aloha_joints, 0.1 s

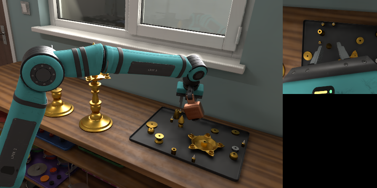R joints 61 17 81 21 70 116, 519 -684 129, 40 -2 -92, -5 -100 0, 46. Base. Camera -474 -572 622, 90 9 -42, 13 -99 6
[1.072, 0.302, 1.416, 0.370, 1.217, 2.024, 0.42, 0.000, 0.000, 0.000]

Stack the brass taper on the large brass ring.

[0.982, 0.295, 1.467, 0.325, 1.088, 2.255, 0.42, 0.000, 0.000, 0.000]
